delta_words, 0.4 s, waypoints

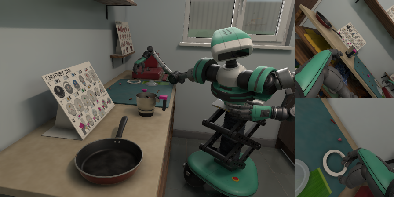R -65 352 1755, 0 100 0, -94 0 -35, 31, tips 15 24 124, 24 70 125, 6 70 125, -10 40 66, -21 39 60. L 458 333 938, -54 5 84, 84 -2 54, 96, tips 16 22 118, 21 -115 119, 4 -116 120, -13 -116 117, -28 -112 96. Base. Camera 1244, 1 32 95, 100 -3 0

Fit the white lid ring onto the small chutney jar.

R down 6 away 1 tipaway 0 open 1i500500500m500500500r500500500l500500500 L down 6 away 1 tipaway 0t500500500i501501500m500500500r500500500l500500500 B500500500
